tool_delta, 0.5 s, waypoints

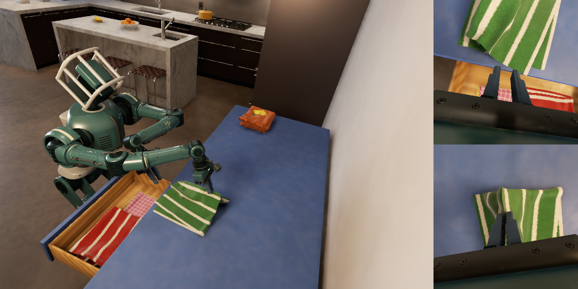R 49 804 799, 34 93 -13, -37 0 -93, 5. L -194 839 876, 52 83 -20, -36 1 -93, 20. Base. Camera 1761, 6 57 82, 100 -10 0

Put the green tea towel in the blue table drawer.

R500500500500500500502 L490535546500512500480 B500500500
